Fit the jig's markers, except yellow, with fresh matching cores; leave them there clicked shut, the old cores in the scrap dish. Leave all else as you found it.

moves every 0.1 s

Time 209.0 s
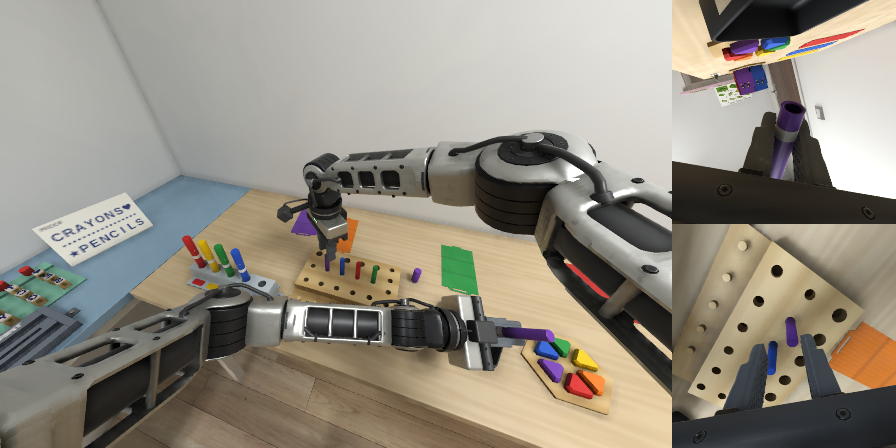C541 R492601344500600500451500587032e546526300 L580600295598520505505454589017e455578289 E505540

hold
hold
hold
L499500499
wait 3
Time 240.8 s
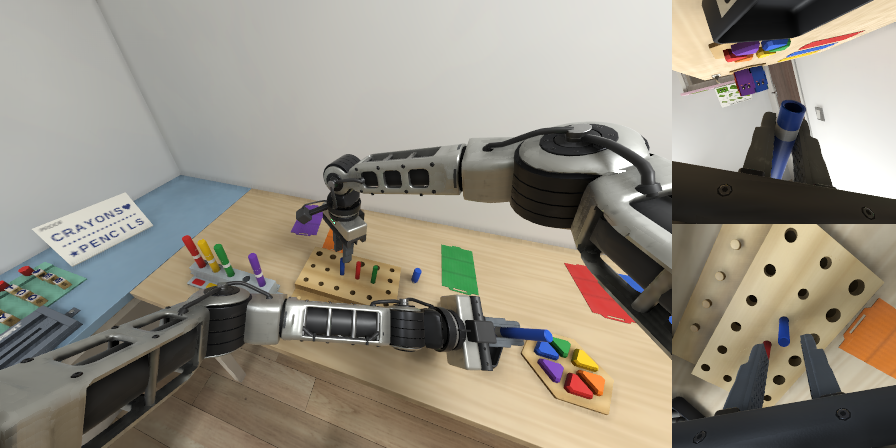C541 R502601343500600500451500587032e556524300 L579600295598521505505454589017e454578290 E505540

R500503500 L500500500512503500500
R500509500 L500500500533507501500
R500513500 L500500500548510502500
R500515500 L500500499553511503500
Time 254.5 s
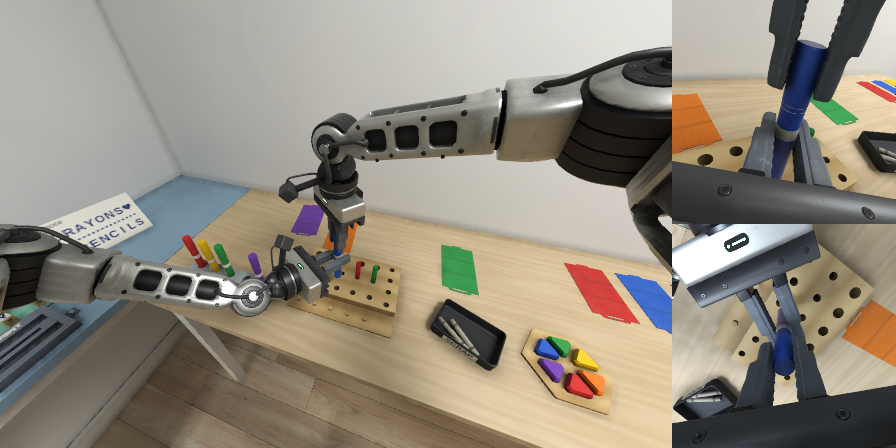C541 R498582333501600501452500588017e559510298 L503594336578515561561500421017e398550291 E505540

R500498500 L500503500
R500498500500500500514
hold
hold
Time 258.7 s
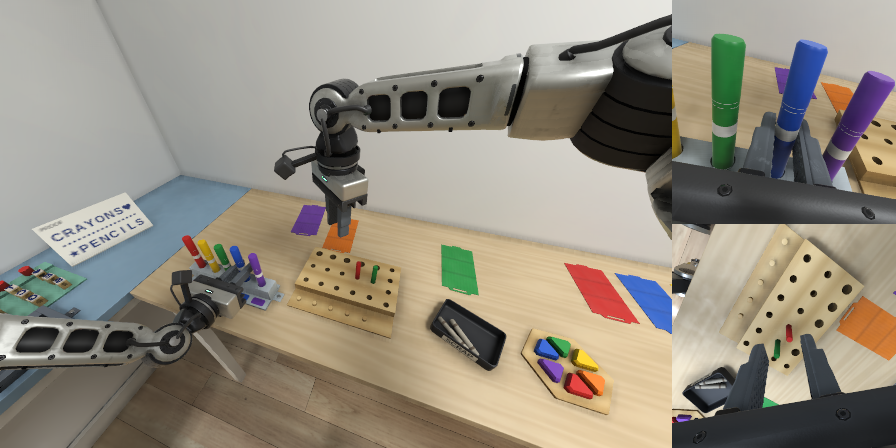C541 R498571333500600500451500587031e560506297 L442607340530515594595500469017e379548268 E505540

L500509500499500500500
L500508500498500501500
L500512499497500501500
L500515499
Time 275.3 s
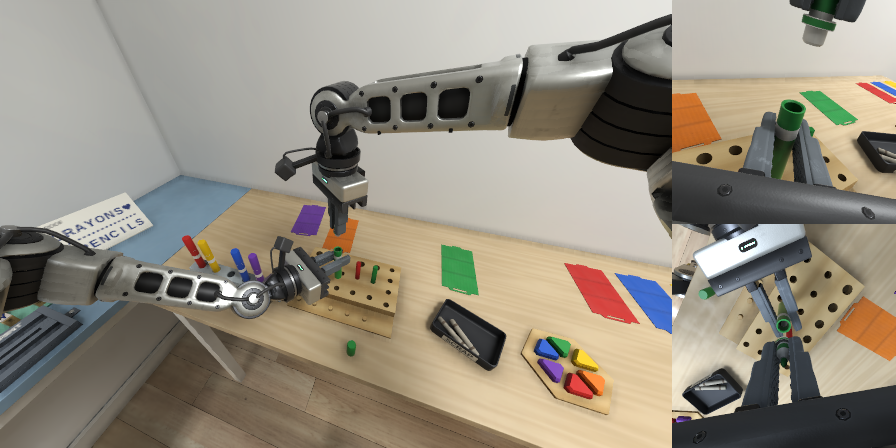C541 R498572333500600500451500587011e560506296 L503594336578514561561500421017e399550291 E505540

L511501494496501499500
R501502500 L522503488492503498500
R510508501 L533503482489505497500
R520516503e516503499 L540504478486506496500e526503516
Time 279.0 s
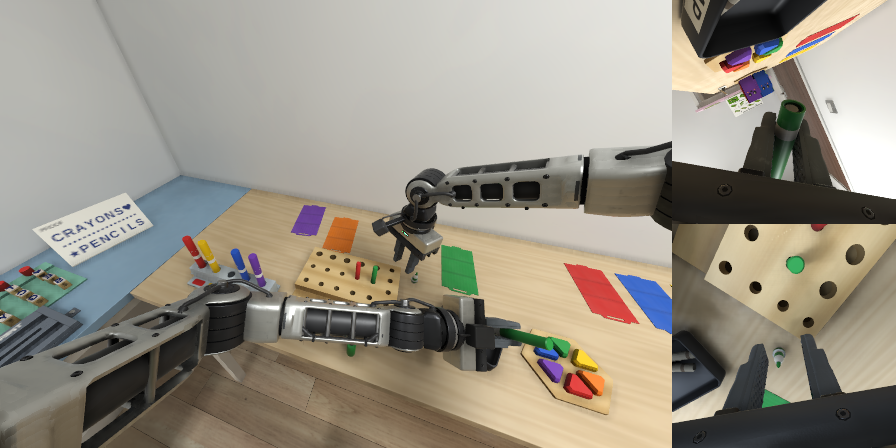C541 R536605338499600500451500587032e585521293 L579600295598521505507446584017e454577290 E505540

R457484494500500499500
R467491495 L500500500499499500500
R479498497
R490502499
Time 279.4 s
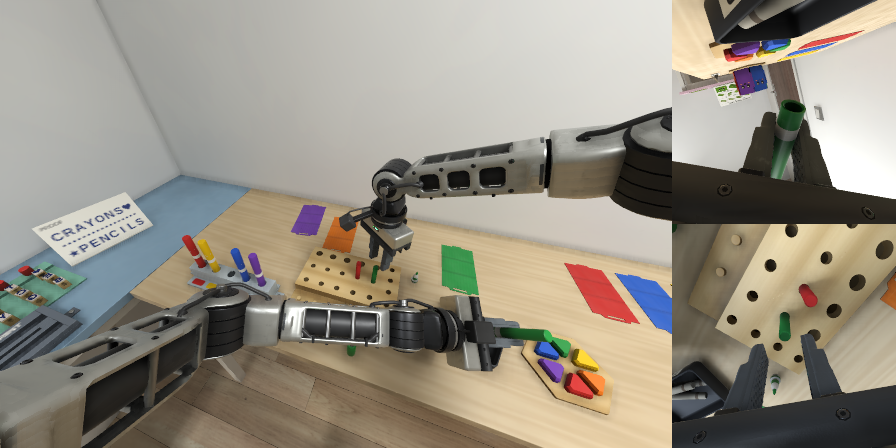C541 R522601336500600500451500587032e576519296 L579600295598521505505454589017e454578289 E505540

hold
L500500500
hold
hold
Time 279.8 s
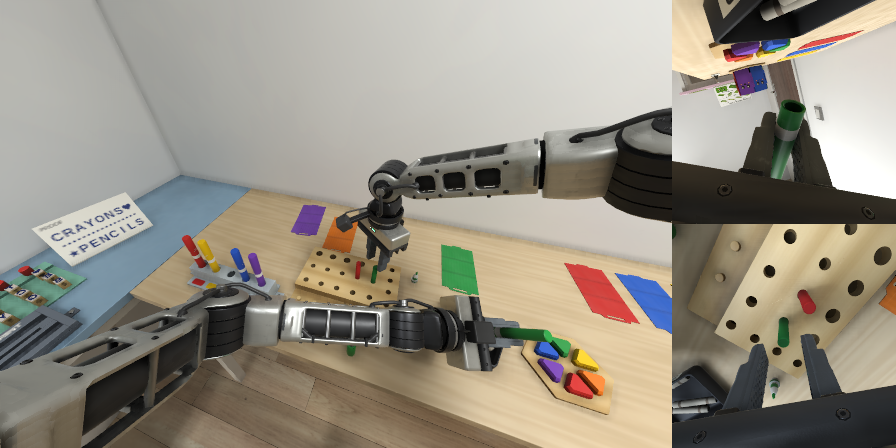C541 R521601336500600500451500587032e575519297 L579600295598521505505454589017e454578289 E505540

hold
hold
hold
hold
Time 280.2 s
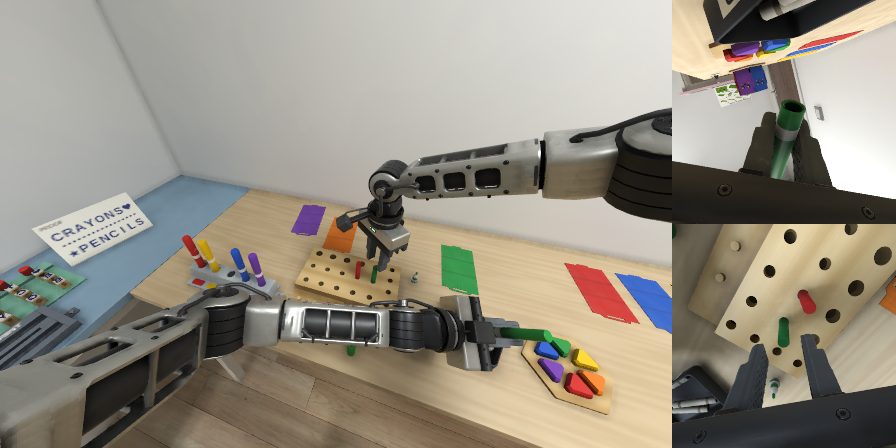C541 R521601336500600500451500587032e575519297 L579600295598521505505454589017e454578289 E505540

R500505500 L500500500522505501500
R500511500 L500500500544510502500
R500515500 L500500500553511503500
R500515500 L500500500553511503500
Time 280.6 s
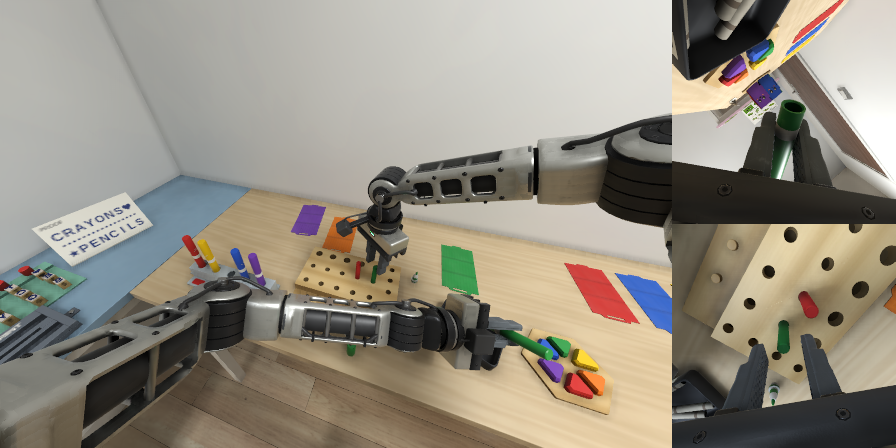C541 R521605336500600500451500587032e575521297 L579600295598521505515416553017e454576291 E505540

R500509500 L500499500553511502500
L500500500549511502500
L500500500530507501500
L500500500511502501500
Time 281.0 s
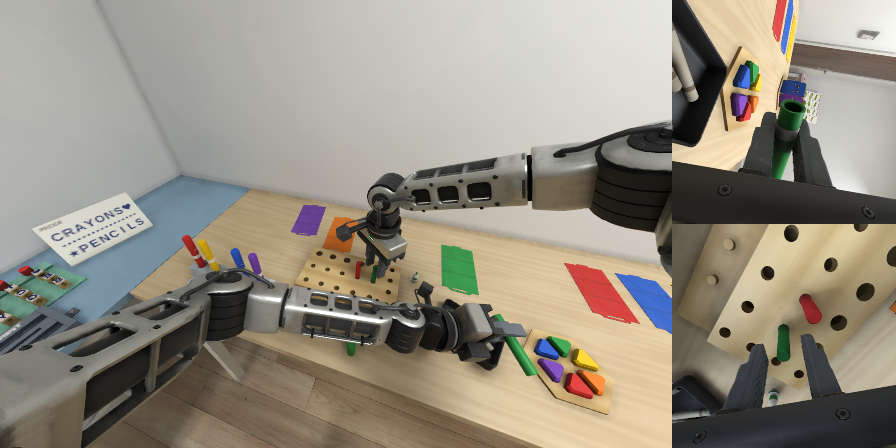C541 R521607336500600500451500587032e574523297 L579600295598521505521403488017e455573293 E505540

hold
hold
R500500500500500500468
hold
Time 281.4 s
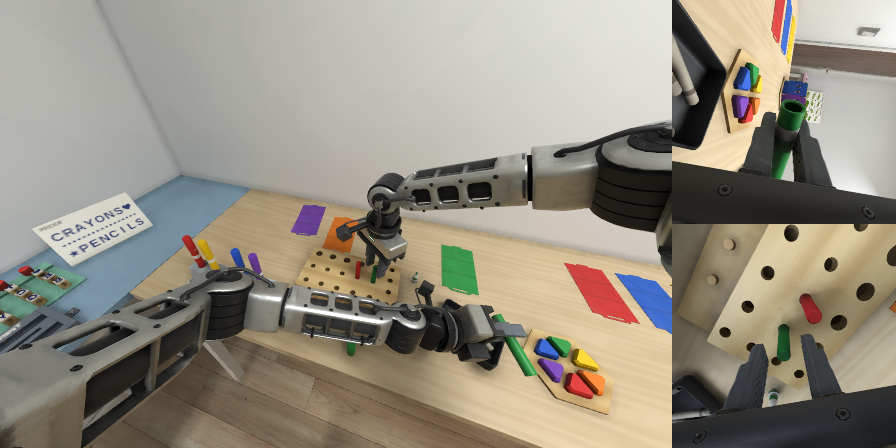C541 R521607336500600500451500587021e574523297 L579600295598521505522403486017e455573294 E505540

hold
hold
R500499500
R500495500
R500489500 L499500501501500500500
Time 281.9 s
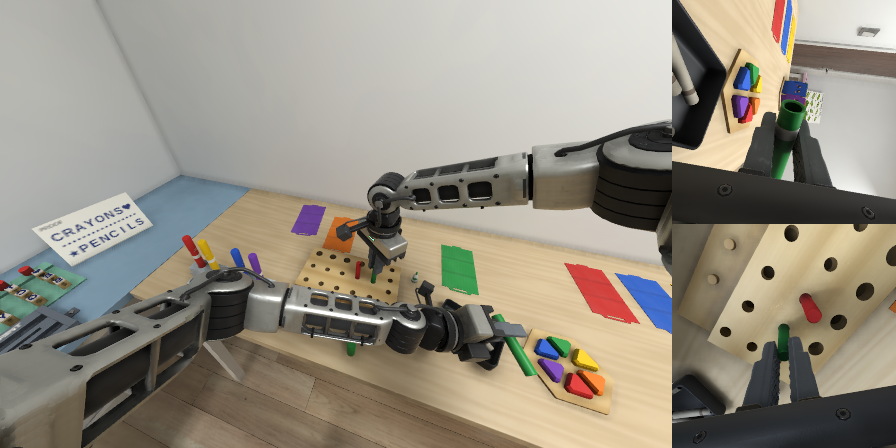C541 R521607336500600500451500587010e575522297 L579600295598521505522403486017e455573294 E505540

R500483500 L492500505504499501500
R500479500 L483499509508498503500
R500477500 L474498514513498504500
R500475500 L468499517516498505500e475481514
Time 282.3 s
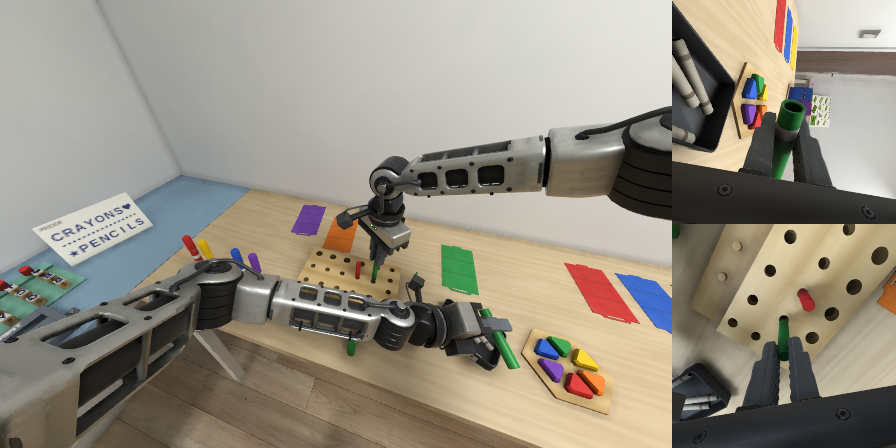C541 R521598336500600500451500587010e576518296 L572600298597524510526406476017e449570297 E505540

R500474500 L466499519517497506500
R500474500 L466498519517497506500
R500474500 L466498519517497505500
R499473500 L466498519517497505500
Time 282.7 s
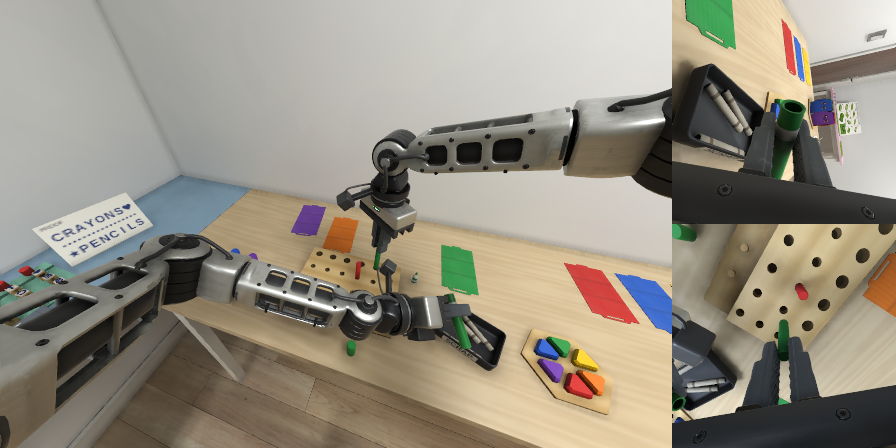C541 R521587336500600500451500587010e577512295 L557599307594528521535418454017e437562301 E505540

R498474499 L466498519518497506500
R497475500e498485496 L467498519518496506500
R494476499 L466498519517496505500
R490477499 L466497519517497505500
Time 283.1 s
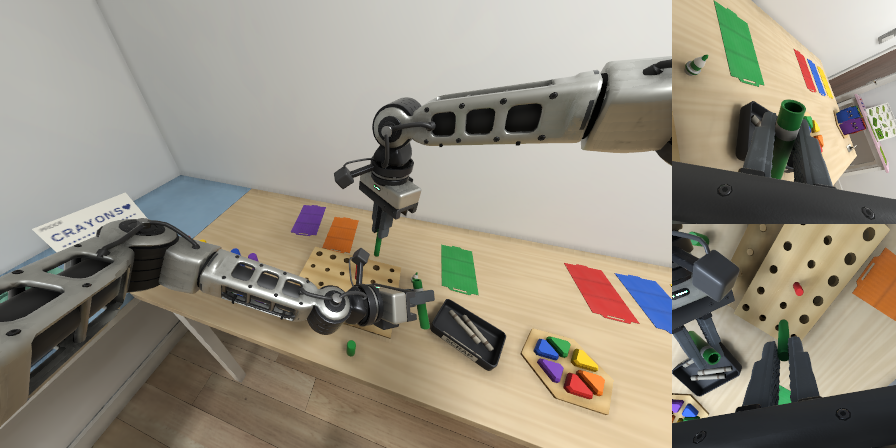C541 R520576336500600500451500587010e576506293 L542598315590529534544436437017e426556302 E505540

R486479498 L466497520517497506500
R483483498 L466498519517497506500
R488491498 L466497519517496505500e476490495
R494497499 L466497519517496505500e477490494
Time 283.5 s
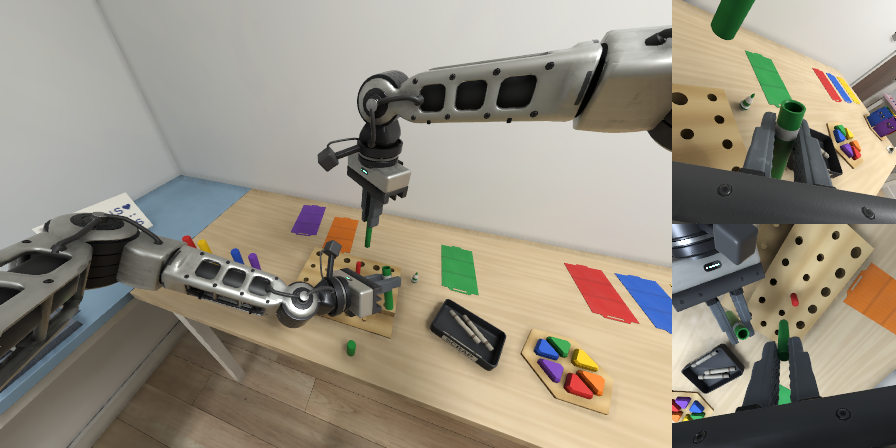C541 R514569335500600500451500587010e572503293 L527597323585526545552458425017e415551300 E505540

R490496499 L467497519517497506500e477494491
R481493498 L466497518517497506500e476495489
R475492496 L465496518517497505500
R475493496 L467496518516497505500
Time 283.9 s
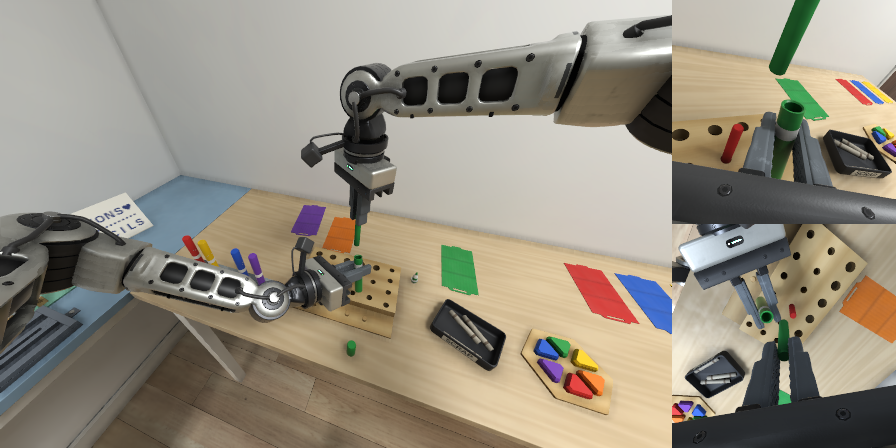C541 R507566334500600500451500587010e567502294 L512595331581520555558483420017e405549296 E505540

R476495497 L472498516514497505500
R479497498 L478498512511497504500
R487503498 L488499506506498502500
R495507499 L496500502
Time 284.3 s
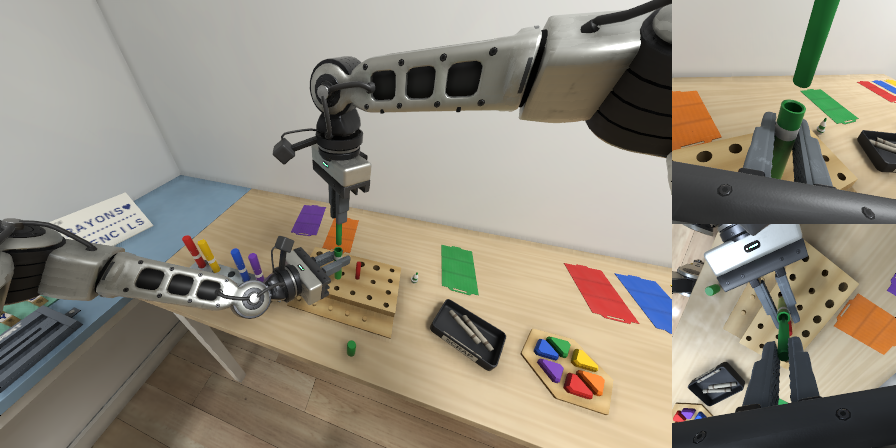C541 R499565333500600500451500587010e560503295 L503594336578515561562500421017e399548292 E505540

R500506500
hold
hold
hold
R500501500
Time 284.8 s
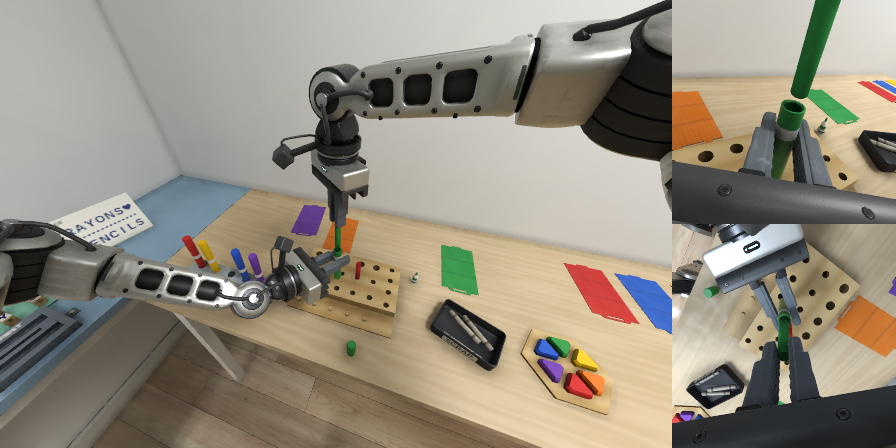C541 R498567333500600500451500587010e560503296 L502594336578516561562500421017e399548292 E505540

hold
R499502500
R499504500501500500500
R500511500
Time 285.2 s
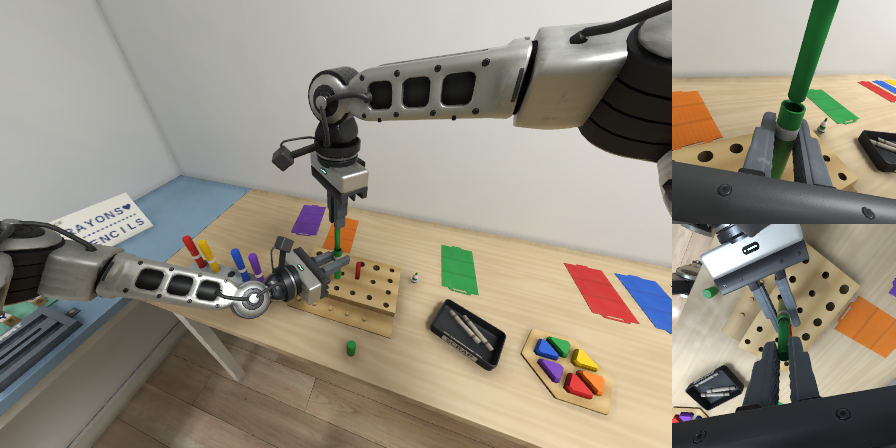C541 R498568333500600500451500587010e559504296 L503594336578516561562499421017e399548292 E505540

R501519500
R500528501
R500533500
R500530500e497510503
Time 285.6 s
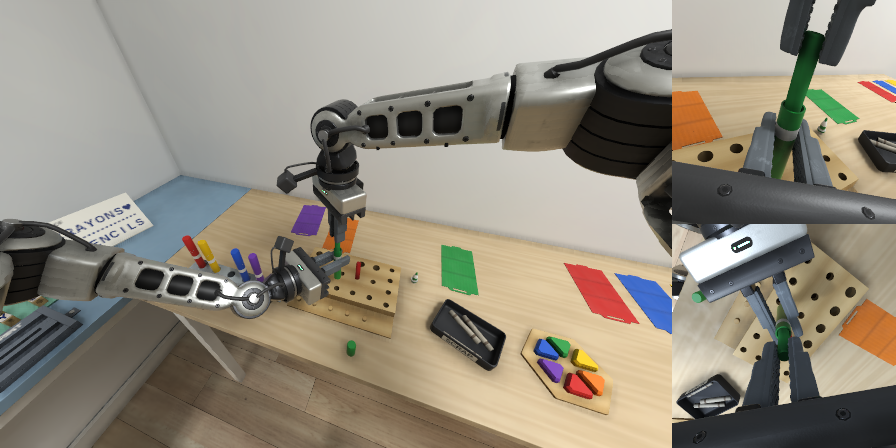C541 R498579333500600501451499587010e559509297 L503595336578516561562499421017e399548292 E505540

R500523500e498508502
R500512500
hold
R500500500
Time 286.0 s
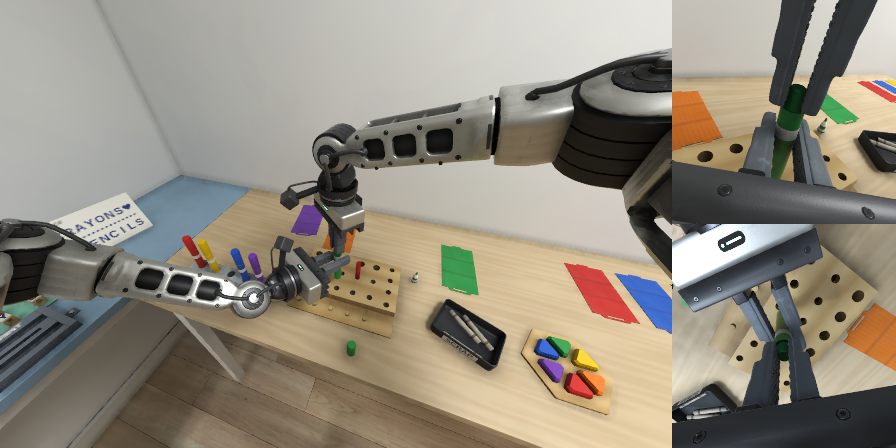C541 R498585333500600501451499587010e559511298 L503594336578516561562499421017e399548292 E505540

hold
R500500500500500500522
hold
hold
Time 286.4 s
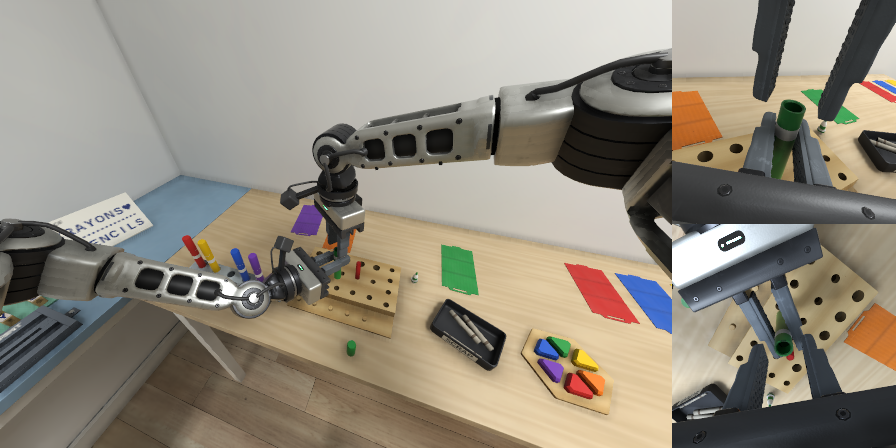C541 R498585333500600501451499587032e559511298 L503594336578516561562499421017e399548292 E505540

hold
hold
R500498500
R503497501
R517501503
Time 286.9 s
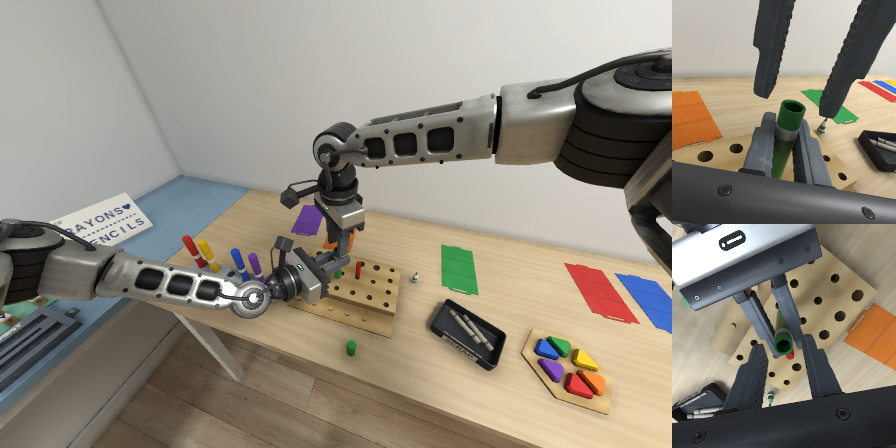C541 R499584333500600501451499587032e559511298 L503594336578516561562499421017e399548292 E505540

R533508504
R543516506
R546522507
R547525506
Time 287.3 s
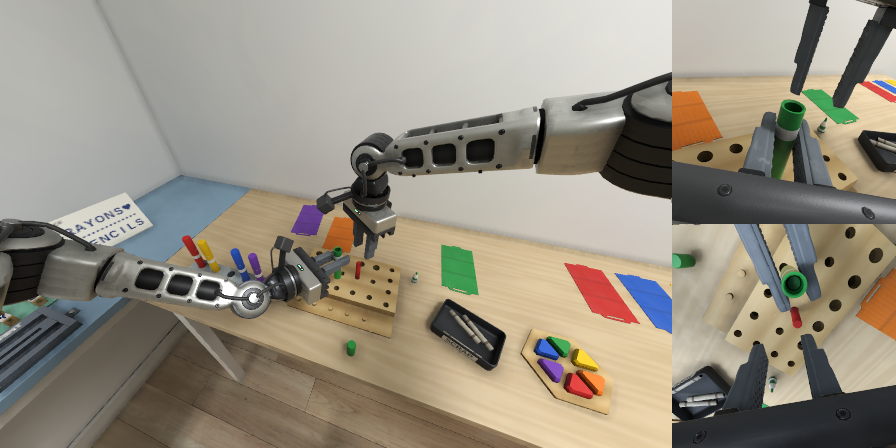C541 R515591336500600501451499587032e572513296 L502594336578516561562499421017e399548292 E505540

R547525506
R548524507e527510492
R547525507499500500500e525511491
R547524507e524511490
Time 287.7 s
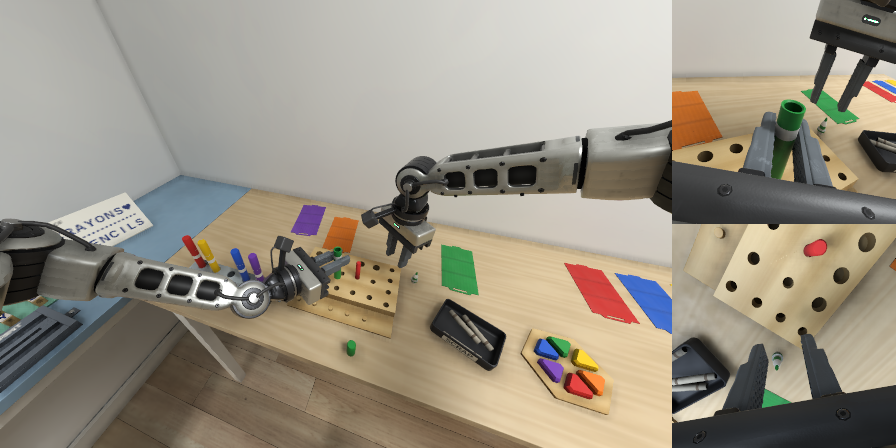C541 R536601339500600500451500587032e585518293 L502594336578516561562499421017e399548292 E505540

R545524506
R532522504
R517519502
R506511501
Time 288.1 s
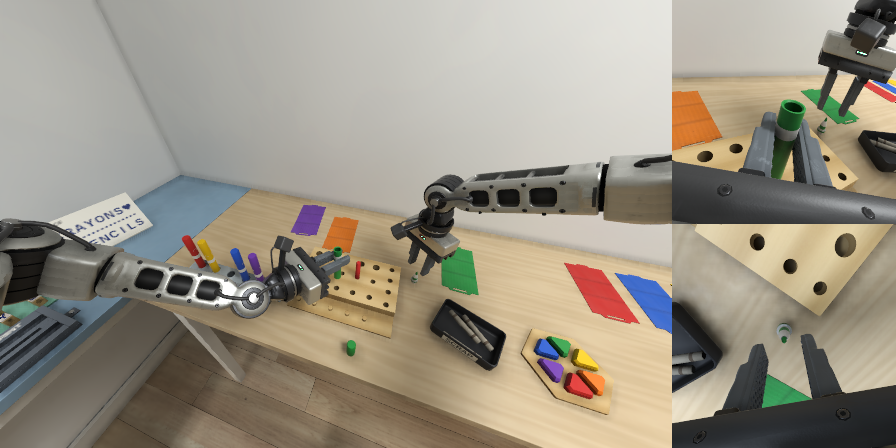C541 R550611340499600500451500587032e591524290 L502594336578516561562499421017e399548292 E505540

hold
hold
hold
R500505501
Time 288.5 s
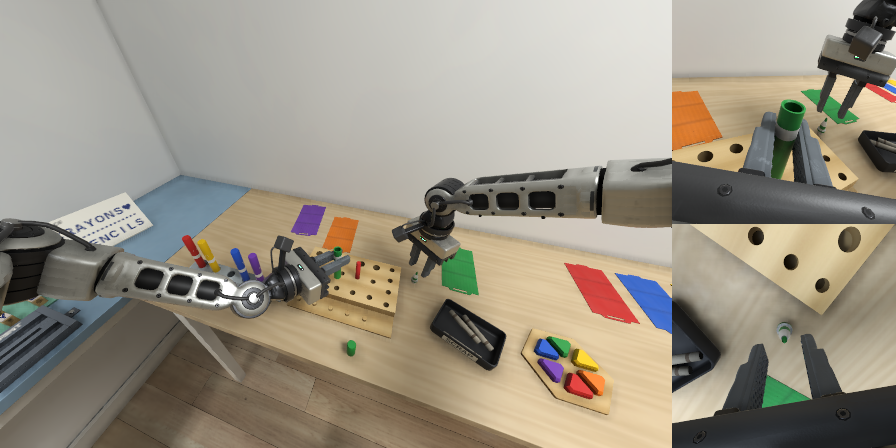C541 R550612340500600500451500587032e591524290 L503594336578516561562499421017e399548292 E505540

R500510501
R500516500
R499520500
R500519500
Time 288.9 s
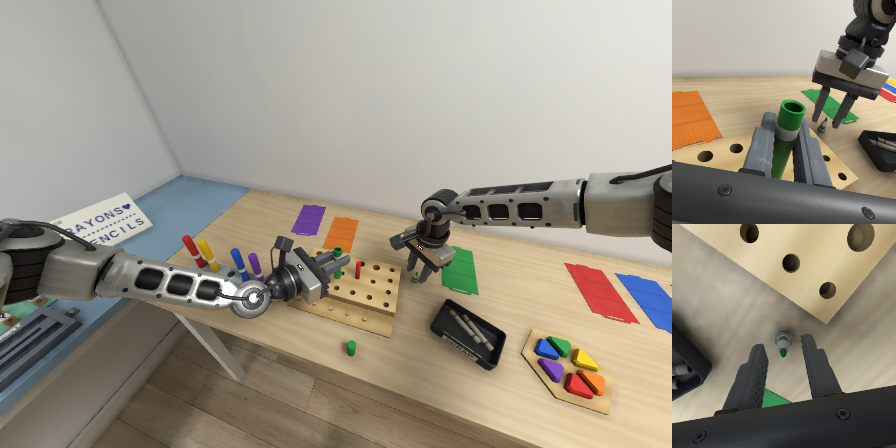C541 R550619340500600500451500587032e590528291 L503594336578516561562499421017e399548292 E505540

R500514500
R500507500
hold
R500500500
hold
R500500500500500500468
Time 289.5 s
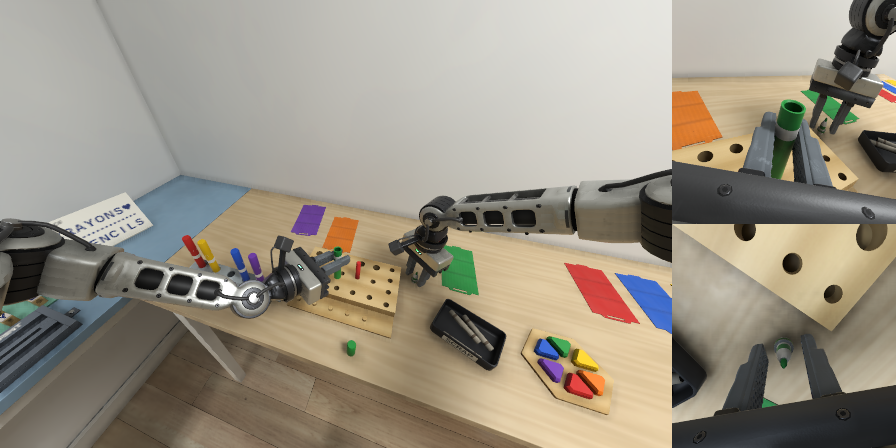C541 R550622340500600500451500587032e589530292 L503594336578516561562499421017e399548292 E505540

hold
hold
hold
R500498500
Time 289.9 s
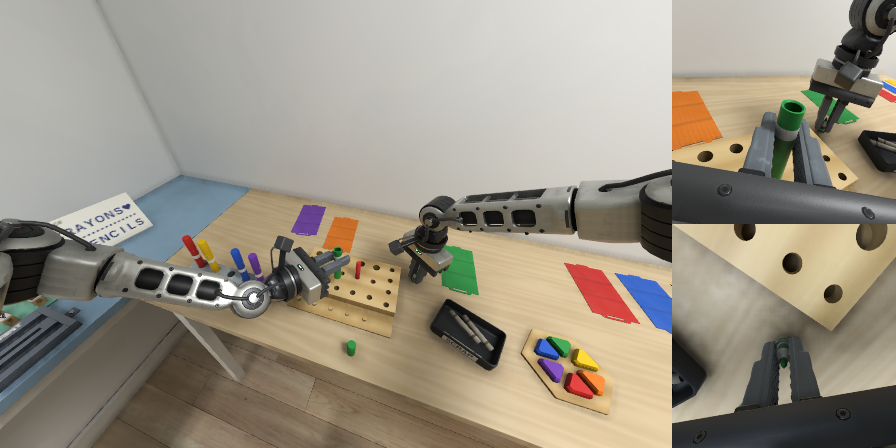C541 R550622340500600500451500587011e589530292 L503594336578516561562499421017e399548292 E505540

R500490500
R499480500
R495467499
R489459499
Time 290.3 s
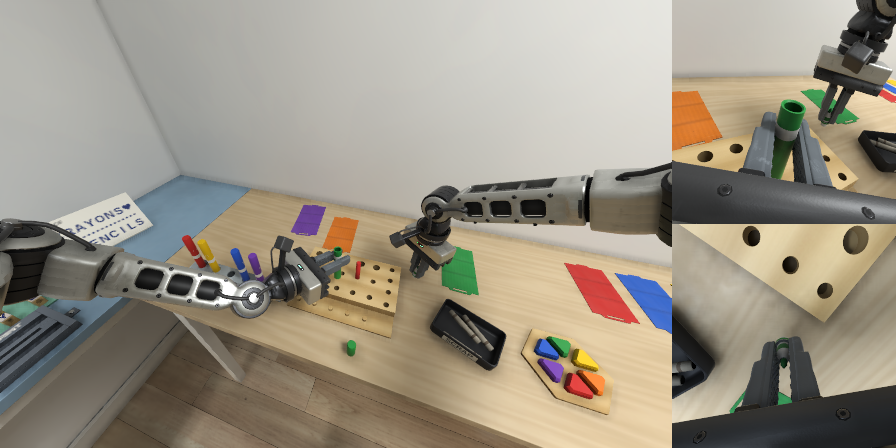C541 R549614340500600500451500587011e590526291 L503594336578516561562499421017e399548292 E505540

R475462497
R462469494e482480507
R457473494 L500500500
R457474494
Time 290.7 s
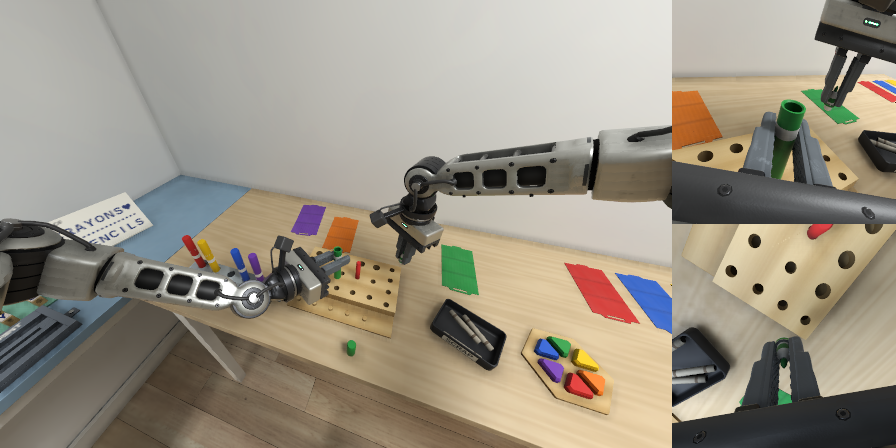C541 R535599338500600500451500587011e585517293 L503594336578516561562499421017e399548292 E505540

R457474493
R457474493
R457474494
R457474494
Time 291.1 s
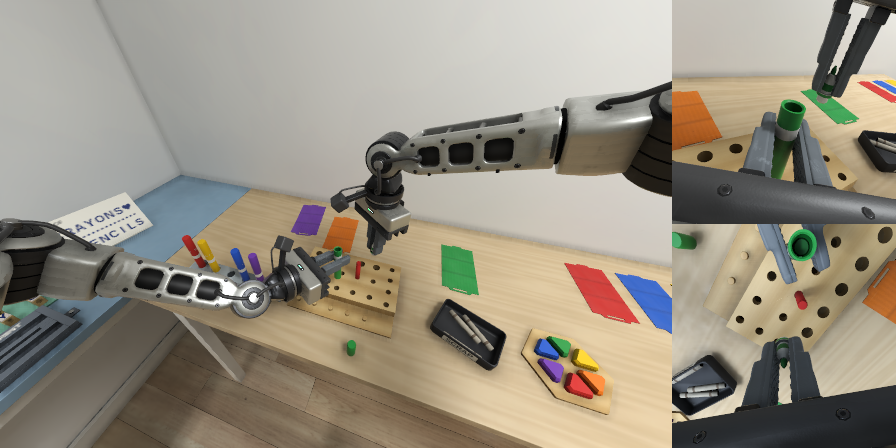C541 R517588335500600500451500587011e573512296 L503594336578516561562499421017e399548292 E505540

R457474495
R459476495
R470488496e476492501
R483500497e485497501
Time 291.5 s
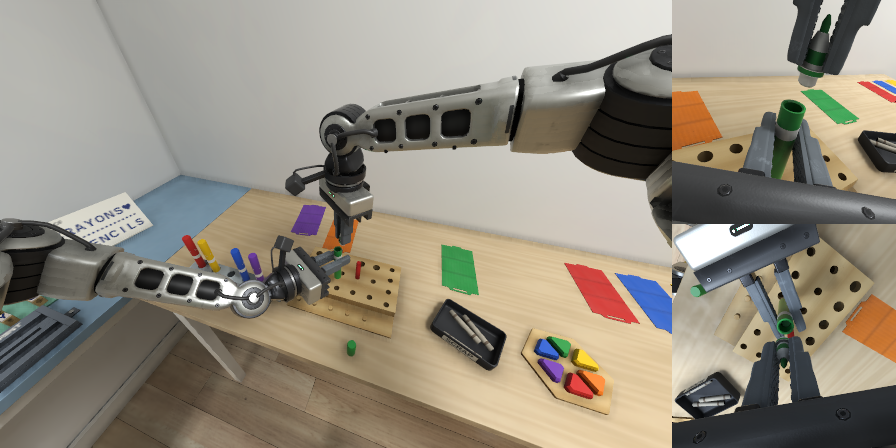C541 R500579333500600500451500587011e561508297 L503594336578515561562499421017e399548292 E505540

R493504499
hold
hold
hold
R500501500
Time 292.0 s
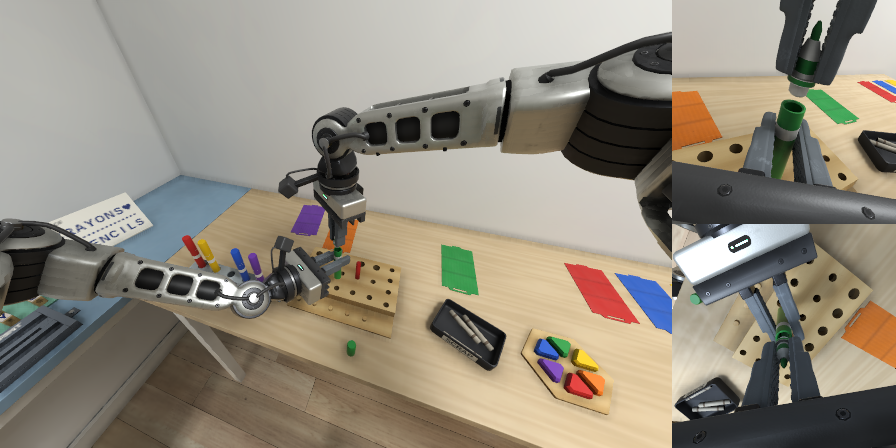C541 R498580333500600500451500587011e559508297 L503594336578516561562499421017e399548292 E505540

R501502500
R501503501
R501504501499500501500
R500506500
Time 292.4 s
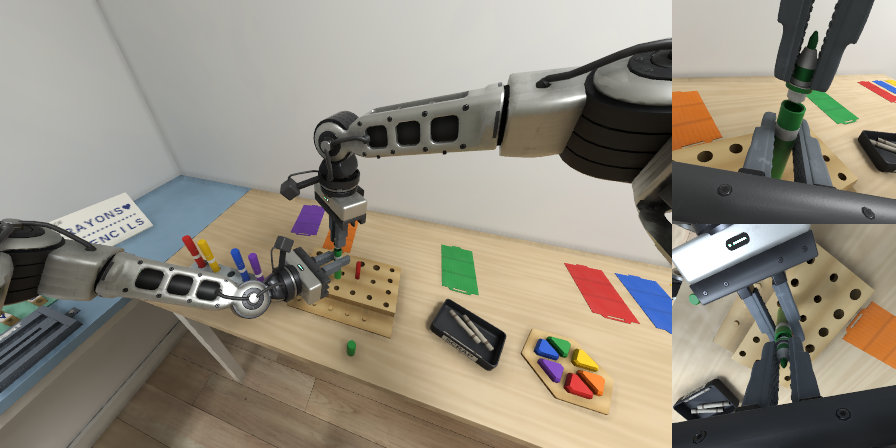C541 R499581333499600499451500587011e559509298 L503594336578516561562499421017e399548292 E505540

R500508500
R500508500
R500508500 L500499500
R500508500 L500497500501501499500
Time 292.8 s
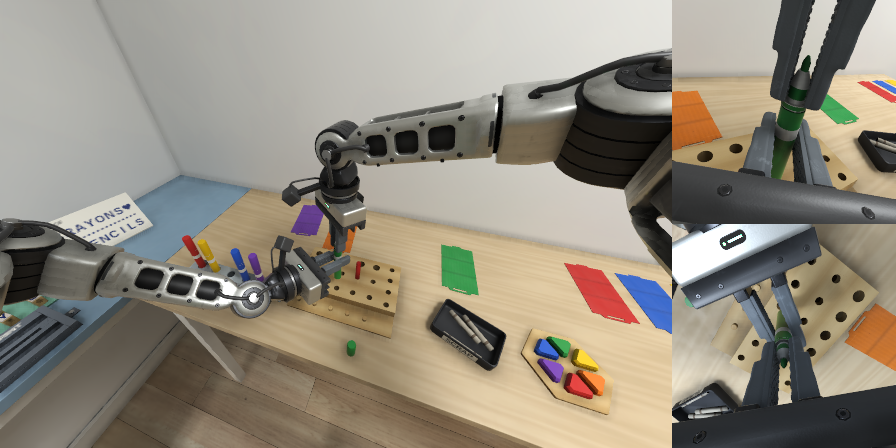C541 R498584333499600499451500587011e559511298 L502594336578516561562499421017e399548292 E505540

R500509500 L500495500
R501512500 L501490500502500499500
R501515500 L501486500503500498500
R502515500 L502485501
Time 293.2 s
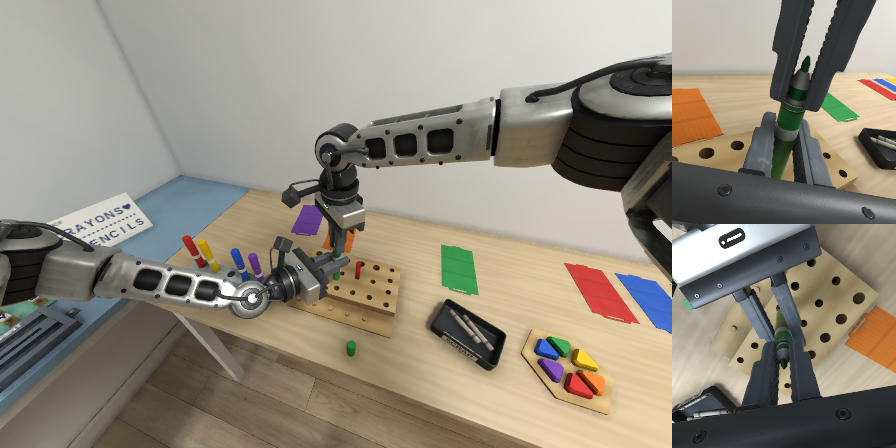C541 R498585333498600499451500587011e559512298 L502595336578516561562499421017e399548291 E505540

R502513500
R502508499 L503489501502500498500
R501503499 L503493500502500499500e502496503
R501499499 L502497500501500500500
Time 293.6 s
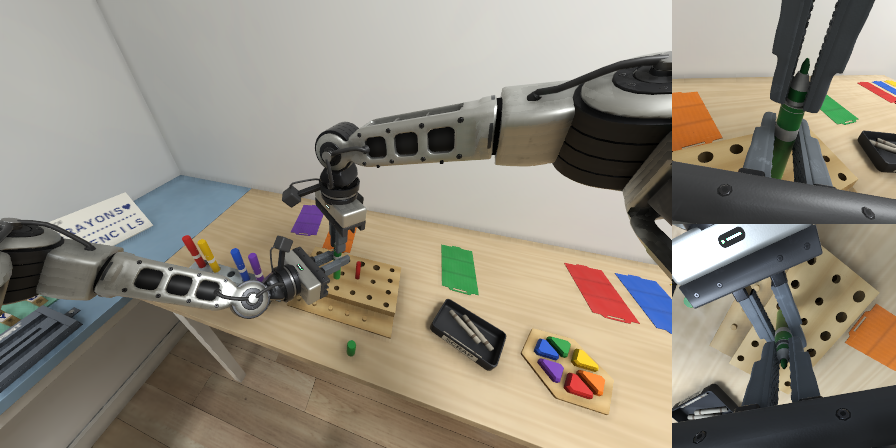C541 R499585333499600499451500587011e559511298 L502594336578515561562500421017e399548292 E505540

R500496500 L501500500
R499496500
hold
hold
R499498499500500500521 L500504500
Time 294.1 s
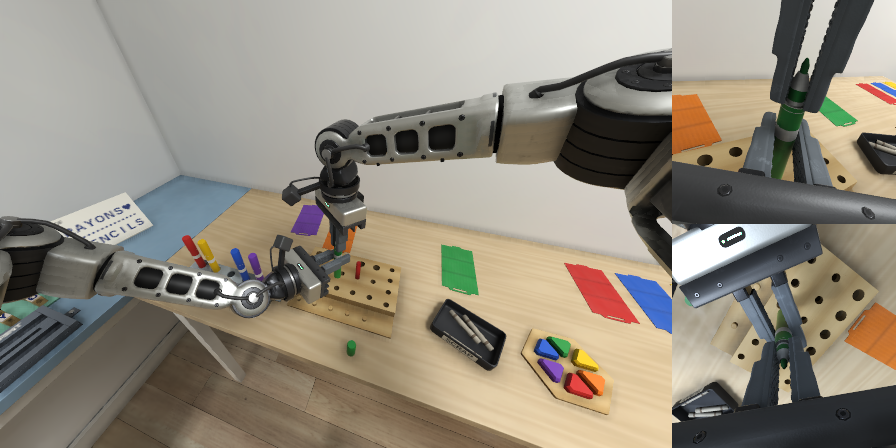C541 R499584333499600499451500587011e559511298 L503593336578514561562500421017e399547292 E505540

hold
hold
hold
hold
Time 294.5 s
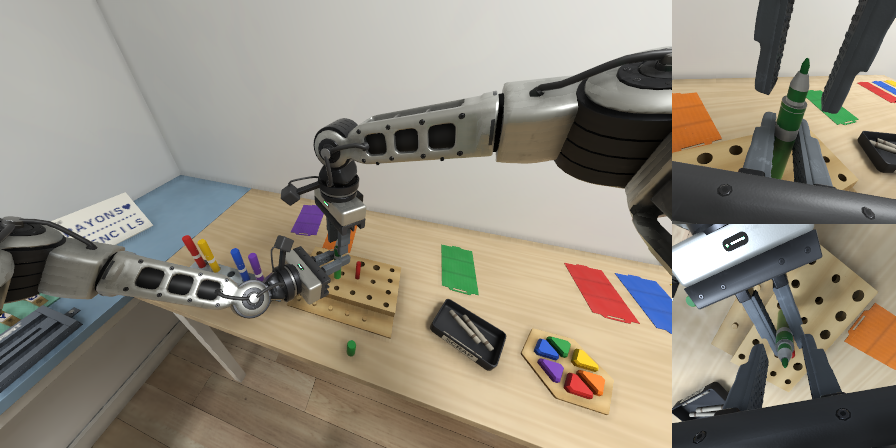C541 R498583333499600499451500587032e559511298 L503594336578515561561500421017e399548292 E505540

R500495501
R500490500
R500484500
R501480498
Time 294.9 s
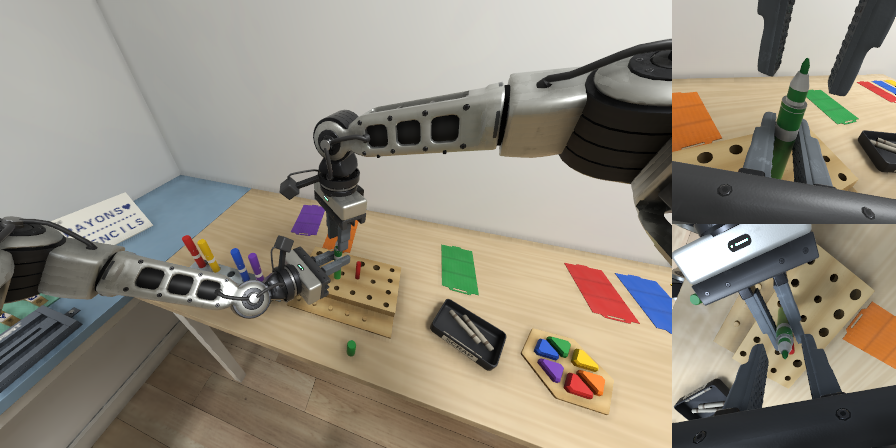C541 R498580333499600499451500587032e559509297 L503594336578515561561500421017e399548292 E505540

R502474492
R504473482
R506487468
R508506457e520486491
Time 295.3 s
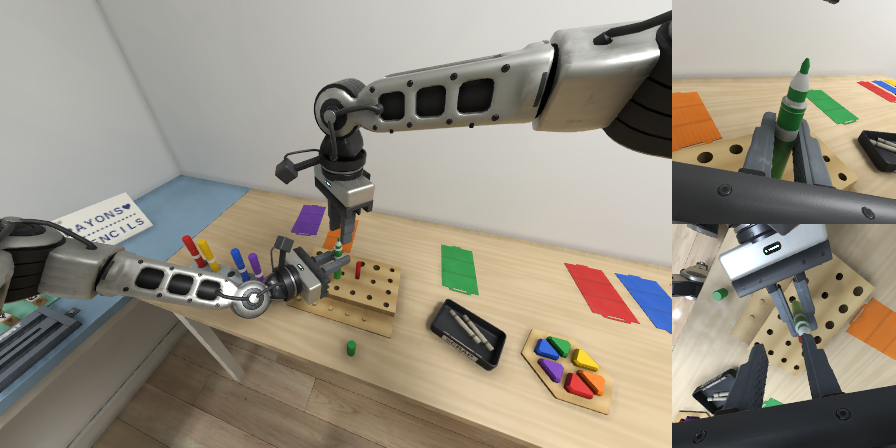C541 R500570325499600499451500587032e565502295 L503594336578515561561500421017e400548292 E505540

R509517453
R509519453
R508525456500500500500
R507532462
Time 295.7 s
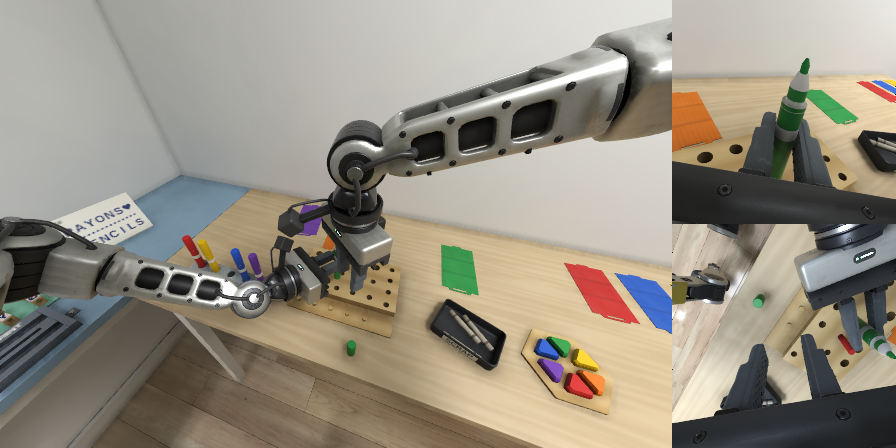C541 R504579305499600500451500587032e571500292 L503594336578515561561500421017e399548292 E505540

R505541472
R504547483500500499500
R502550492
R500549497e486526511
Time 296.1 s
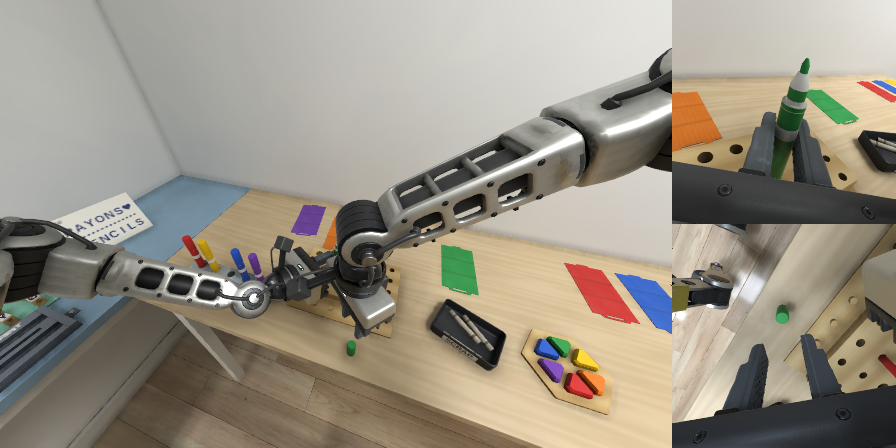C541 R506599297500600500451500587032e568508296 L503594336578515561562500421017e399548292 E505540

R500542500e487522508
R500533501
R500518500
hold
